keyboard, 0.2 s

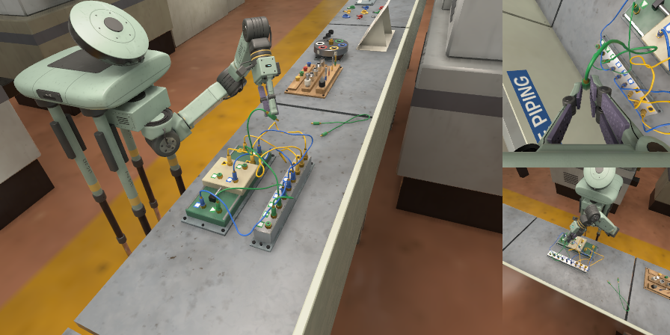R 14 521 912, 13 79 -60, -32 61 72, 13. Base. Camera 893, -6 63 77, 100 9 0

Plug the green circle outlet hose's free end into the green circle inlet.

> a29 f1 w29 k2 q5 j6 x13
